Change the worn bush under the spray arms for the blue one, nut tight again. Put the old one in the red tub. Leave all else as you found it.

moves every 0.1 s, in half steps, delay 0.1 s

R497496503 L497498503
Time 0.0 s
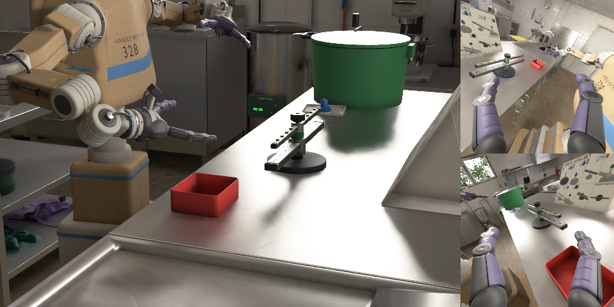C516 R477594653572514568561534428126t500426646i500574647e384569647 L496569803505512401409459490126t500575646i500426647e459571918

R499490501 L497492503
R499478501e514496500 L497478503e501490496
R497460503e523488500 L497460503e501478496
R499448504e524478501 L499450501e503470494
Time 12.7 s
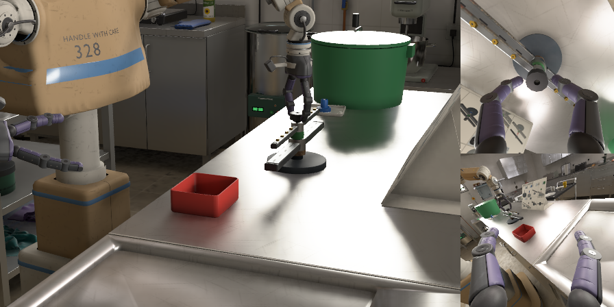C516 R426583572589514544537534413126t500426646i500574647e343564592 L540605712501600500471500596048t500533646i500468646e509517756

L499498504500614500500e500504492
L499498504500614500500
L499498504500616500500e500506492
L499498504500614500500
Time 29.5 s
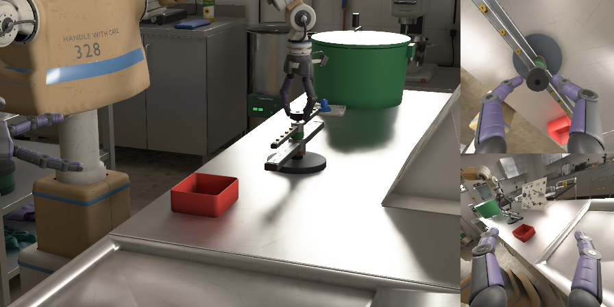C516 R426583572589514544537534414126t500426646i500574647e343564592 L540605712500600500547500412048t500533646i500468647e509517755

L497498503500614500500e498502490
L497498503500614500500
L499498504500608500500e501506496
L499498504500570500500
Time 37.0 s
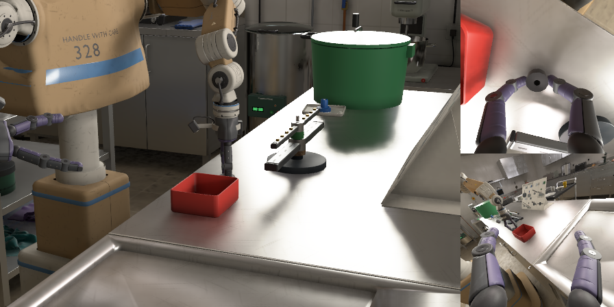C516 R426583572589514544537534414126t500426646i500574647e343565592 L496634676500600500491500600030t500524646i500477646e494536724

L499498504t500494499i500509498
Lt500501500i500499500
L499496504t500503500i500497500
L499492504t500504500i500495500
L499474504500502500500t500510500i500489500
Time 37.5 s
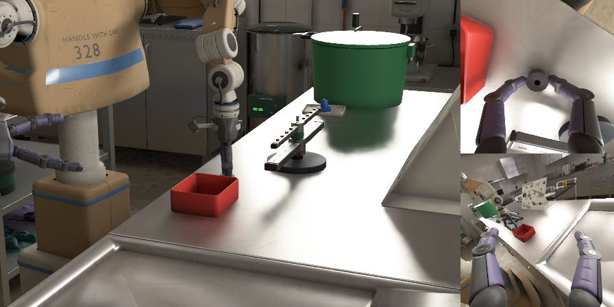C516 R426583571589514544537534413126t500426646i500574647e343565592 L497634676500600500491500600036t500527646i500474646e494536724

L499456504499504499500i500491500
L503450508496516496500
L506454514493528493500t500501500i500498500
L516456521491536492500
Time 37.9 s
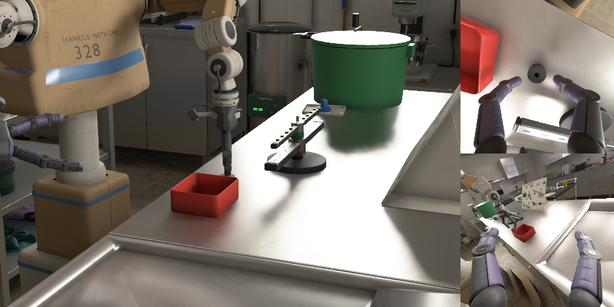C516 R426583571589514544537534414126t500426646i500574647e343565592 L497626676502600498499502600054t500536646i500465646e495531726

L524456527491536489500
L534454533491534489500
L542452540493536490500
L547456546493536490500
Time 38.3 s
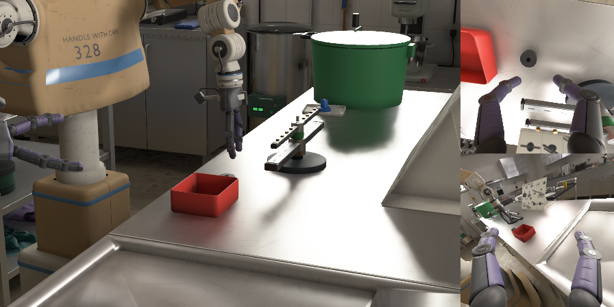C516 R426582572589514544537534414126t500426646i500574647e343565592 L504616682509599490528507596054t500535646i500465646e502520738

L550460549493534490500e522460566
L550462549491534492500
L547464546493534490500
L546466545493536490500
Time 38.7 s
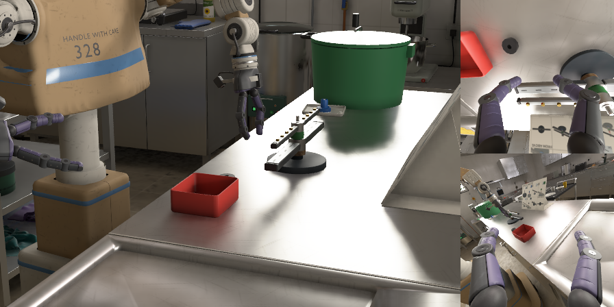C516 R426582572589514544537534414126t500426646i500574647e343564592 L513609690512598482548510587054t500535646i500465646e506514749

L546466545491536489500
L549466545493534490500
L552464547493534490500
L552464550493536490500e510502579
